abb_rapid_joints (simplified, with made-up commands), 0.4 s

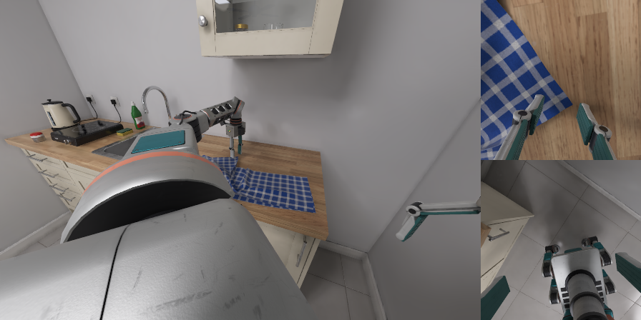R joints 118 5 -87 93 -102 115 -129, 416 44 1132, 0 0 -100, 0 -100 0, 144. L joints 86 83 -81 52 -130 113 46, 405 846 946, 0 0 -100, 91 41 0, 51. Torso joints 282. Camera 87 82 1392, 35 78 -51, 91 -41 0
T_ROB_R: MoveAbsJ [117.8,5.2,-87.0,92.8,-101.7,114.8,-128.8], v10, fine, tool0;
T_ROB_R: g_MoveTo 143.9;
T_ROB_L: MoveAbsJ [86.5,82.7,-80.9,51.8,-130.2,113.1,45.9], v10, fine, tool0;
T_ROB_L: g_MoveTo 50.8;
Set_torso [281.8];

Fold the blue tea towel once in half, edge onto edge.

T_ROB_R: MoveAbsJ [117.9,5.1,-87.0,92.8,-101.7,114.8,-128.8], v10, fine, tool0;
T_ROB_R: g_MoveTo 144.0;
T_ROB_L: MoveAbsJ [83.3,83.4,-80.9,53.1,-126.6,109.5,50.1], v50, fine, tool0;
T_ROB_L: g_MoveTo 24.8;
